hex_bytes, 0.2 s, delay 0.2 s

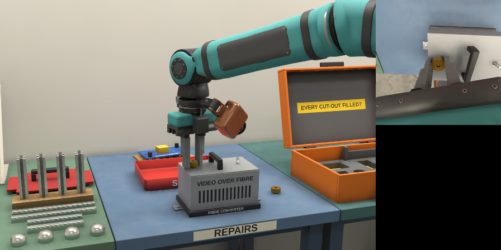R 11 337 1070, 0 100 0, 84 0 54, 24. Camera 454, 0 23 97, 100 0 0

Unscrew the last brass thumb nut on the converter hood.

80080180081A7FAD2EA68
